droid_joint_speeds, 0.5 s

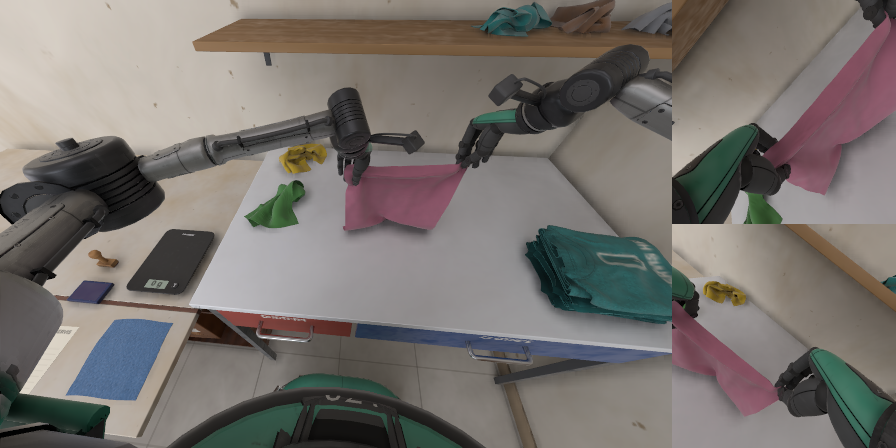R joints 79 63 -67 105 71 -66 34, 548 -226 1067, -1 11 -99, 98 18 1, 0, tips 14 49 121, 21 56 126, 4 54 125, -13 48 122, -27 51 109. L joints 82 26 -80 98 46 -81 61, 540 4 1008, 1 6 -100, -99 17 0, 0, tips 14 -47 121, 19 -56 125, 4 -55 124, -13 -51 122, -27 -54 109. Torso joints 302. Base. Head 6 46. Camera 109 8 1354, 64 7 -76, 10 -99 -1

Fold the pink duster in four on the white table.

[-0.32, 0.42, -0.11, 0.62, -0.35, 0.26, 0.35, 1.00, 0.000, 0.000, 0.000, 0.000, 0.000, 0.000, 0.000, 0.000, 0.000, 0.000, 0.000, 0.000, 0.000, 0.000, 0.000, -0.27, 0.16, -0.18, 0.48, -0.33, -0.03, 0.39, 1.00, 0.000, 0.000, 0.000, 0.000, 0.000, 0.000, 0.000, 0.000, 0.000, 0.000, 0.000, 0.000, 0.000, 0.000, 0.000, 0.000, 0.000, 0.000, 0.000, 0.00, 0.00]
